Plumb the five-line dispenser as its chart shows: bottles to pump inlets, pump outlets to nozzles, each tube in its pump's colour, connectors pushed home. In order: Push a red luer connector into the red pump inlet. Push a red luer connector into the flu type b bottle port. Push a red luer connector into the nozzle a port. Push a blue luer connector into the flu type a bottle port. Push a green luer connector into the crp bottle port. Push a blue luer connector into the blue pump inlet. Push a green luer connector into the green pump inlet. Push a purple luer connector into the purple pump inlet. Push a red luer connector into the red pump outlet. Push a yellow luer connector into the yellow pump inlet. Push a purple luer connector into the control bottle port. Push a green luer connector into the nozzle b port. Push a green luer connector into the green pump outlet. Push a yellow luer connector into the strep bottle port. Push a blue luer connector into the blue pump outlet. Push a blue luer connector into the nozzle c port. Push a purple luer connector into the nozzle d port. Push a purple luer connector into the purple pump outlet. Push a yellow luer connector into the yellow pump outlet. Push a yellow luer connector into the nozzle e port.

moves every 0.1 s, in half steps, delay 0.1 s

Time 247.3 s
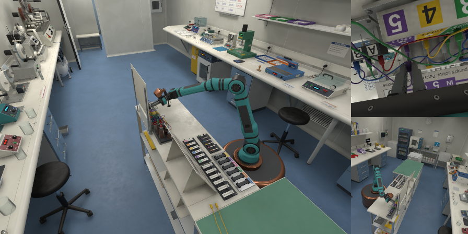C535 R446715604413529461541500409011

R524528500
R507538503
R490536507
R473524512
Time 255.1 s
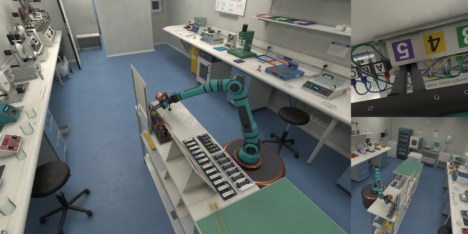C535 R447724605412527461541500409011

hold
hold
hold
R503494497500500500510
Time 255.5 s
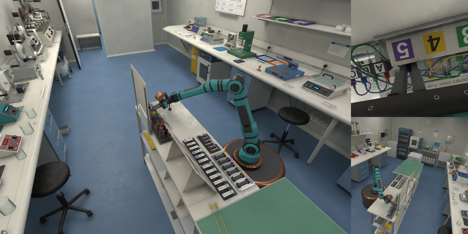C535 R447724605412528461541500409011

hold
hold
hold
R504494500
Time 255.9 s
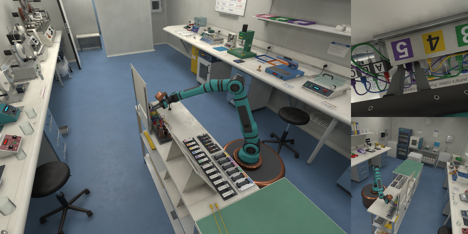C535 R447724605412528461541500409021

R523484508
R546468516501498498500
R580448518504498491500
R606434512508496482500
R628428498515494472500
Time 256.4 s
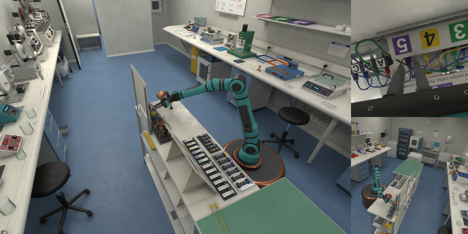C535 R452721607413529461541500409021

R636428485519492463500
R639430476522490457500
R640430472524490454503
R640432469525488454500
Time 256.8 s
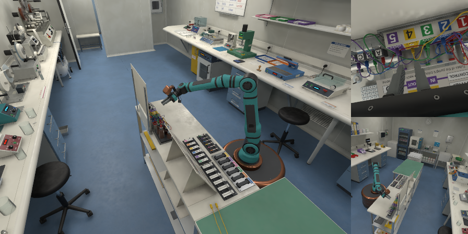C535 R472710605421546460545500411021

R640434464526488455500
R639438452524488456500
R635442438522488460500
R627450421520488465500
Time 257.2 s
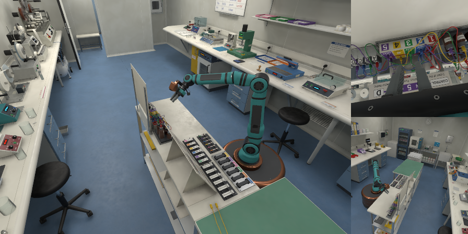C535 R493701600437568463550500414024

R619458406518486469500
R606468389515484476500
R596476376512484481500
R584484366509484487500
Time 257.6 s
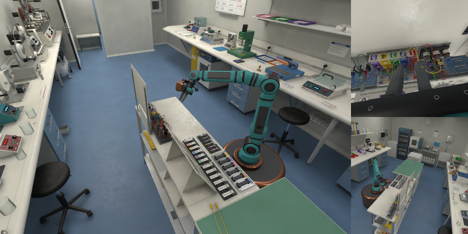C535 R512694587451581468556500417024

R578488360508484489500
R575492356507484490500
R571492356506484492500
R570492357505484494500
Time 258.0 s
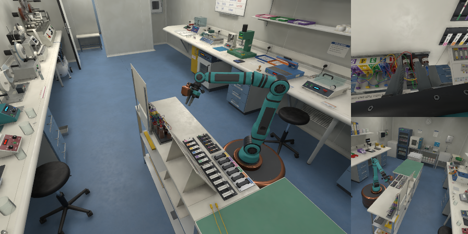C535 R524692566460586468562500422024

R570494355504484493500
R571494355504484493500
R570494356504484493500
R571494356505484494500
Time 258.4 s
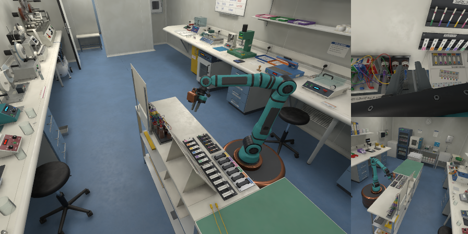C535 R534691545465588468568501427024

R570494356506484494500
R571494356506484494500
R570494356504484493500
R571494356505484493500
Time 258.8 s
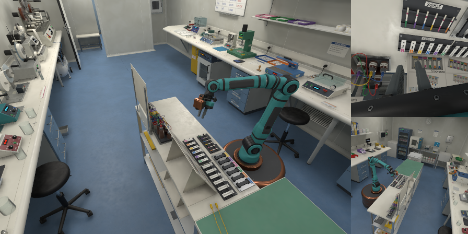C535 R545691523471591469574501433024

R571494357505484493500
R571494355505484493500
R571494357505484493500
R572494355505484493500
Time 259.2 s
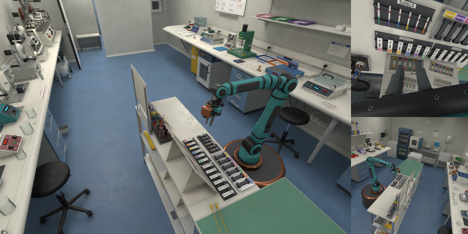C535 R555690501476593471579501439024

R571494354505484494500
R571494355505484494500
R570494355505484494500
R570494355506484494500
